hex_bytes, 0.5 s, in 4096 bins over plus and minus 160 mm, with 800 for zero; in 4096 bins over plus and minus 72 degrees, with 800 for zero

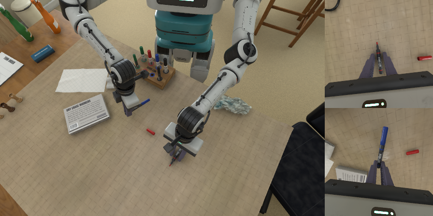R -195 669 307, -19 98 -9, 51 2 -86, 12. L 11 712 125, -16 96 -22, -82 0 57, 29. Camera 1598, -6 90 43, 100 7 0

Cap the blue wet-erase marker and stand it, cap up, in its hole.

80685B9ED7F2774808FFF800800800800800800C6B
